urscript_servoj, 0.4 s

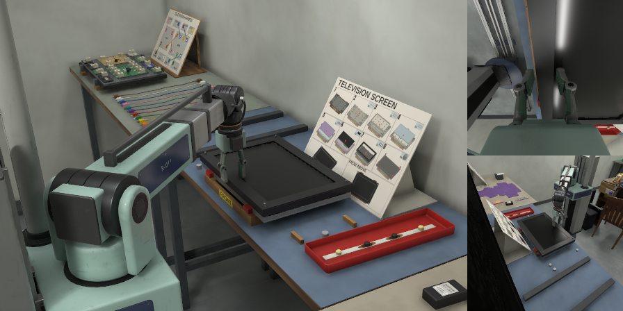R joints -43 89 85 85 0 -89 -47, 510 429 883, -1 0 -100, 100 0 -1, 42. Torso joints 631. Base. Camera -118 -1017 1632, 37 84 -40, 90 -43 -6
servoj([-0.7480, 1.5539, 0.085, 0.085, 0.0068, -1.5569, -0.8258])
rq_move(144)
set_torso([0.631])
set_base([0.000, 0.000, 0.0000])

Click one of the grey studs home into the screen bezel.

servoj([-0.7508, 1.5746, 0.085, 0.085, 0.0062, -1.5772, -0.8228])
rq_move(126)
